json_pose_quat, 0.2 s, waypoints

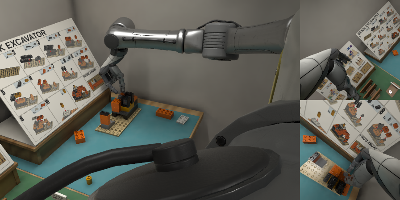R 769 -353 95, -33 -13 -94, 90 26 -35, 7, tips 15 32 134, 18 61 135, 7 48 68, -11 46 60. L 607 185 370, 0 0 -100, -100 0 0, 104, tips 9 10 133, 25 -112 135, 6 -113 135, -11 -113 131. Base. Camera 87 282 581, 55 -67 -50, -77 -63 0
{"right": {"position": [0.769, -0.353, 0.095], "rotation": [0.095, -0.588, -0.789, 0.153], "gripper": 0.007, "thumb": [0.015, 0.032, 0.134], "index": [0.018, 0.061, 0.135], "middle": [0.007, 0.048, 0.068], "ring": [-0.011, 0.046, 0.060]}, "left": {"position": [0.607, 0.185, 0.370], "rotation": [0.001, 0.707, -0.707, -0.001], "gripper": 0.104, "thumb": [0.009, 0.010, 0.133], "index": [0.025, -0.112, 0.135], "middle": [0.006, -0.113, 0.135], "ring": [-0.011, -0.113, 0.131]}, "base": [0.000, 0.000, 0.000]}

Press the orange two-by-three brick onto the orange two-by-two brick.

{"right": {"position": [0.769, -0.353, 0.109], "rotation": [0.096, -0.588, -0.789, 0.153], "thumb": [0.015, 0.033, 0.134], "index": [0.017, 0.065, 0.135], "middle": [0.007, 0.047, 0.073], "ring": [-0.011, 0.045, 0.066]}, "left": {"position": [0.607, 0.184, 0.370]}}
